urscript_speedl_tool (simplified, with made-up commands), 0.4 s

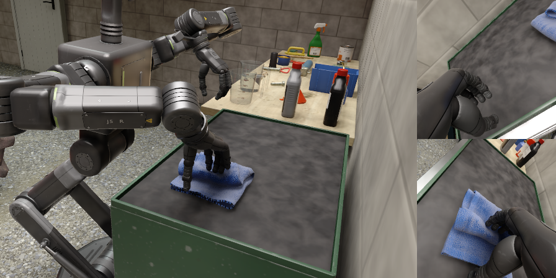R 8 396 661, 1 100 0, 53 -1 85, 86, tips 15 -4 125, 21 97 126, 4 97 126, -13 97 121, -28 98 106. L 32 314 1022, -3 100 1, -91 -3 42, 30, tips 15 -24 125, 21 -69 125, 4 -70 125, -12 -70 121, -27 -72 109. Camera 438, 3 42 91, 100 -7 0

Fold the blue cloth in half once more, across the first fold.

right: speedl(in_tool([-0.022, -0.096, -0.017, 0.00, 0.00, 0.00]), a=5)
right: rq_move(29)
right: set_thumb([0.000, 0.000, 0.000])
right: set_index([0.000, 0.000, 0.000])
right: set_middle([0.000, -0.003, 0.000])
right: set_ring([0.000, 0.000, 0.000])
right: set_little([0.000, 0.000, 0.000])
left: speedl(in_tool([0.000, 0.000, 0.000, 0.00, 0.00, 0.00]), a=5)
left: rq_move(174)
left: set_thumb([0.000, 0.000, 0.000])
left: set_index([0.000, 0.000, 0.000])
left: set_middle([0.000, 0.000, 0.000])
left: set_ring([0.000, 0.000, 0.000])
left: set_little([0.000, 0.000, 0.000])
